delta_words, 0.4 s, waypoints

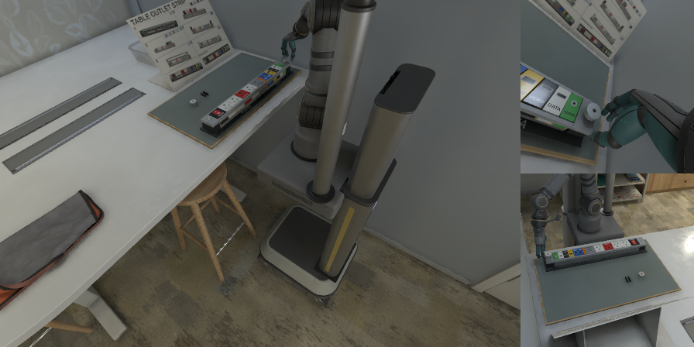R 91 527 1088, -1 100 0, -55 0 83, 31, tips 13 18 105, 18 62 106, 3 61 105. Base. Camera 1607, -5 77 64, 100 6 0

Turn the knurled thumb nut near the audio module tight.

R left 46 near 2 tipaway 0 close 1t500500500i499498500m500500499 B500500500
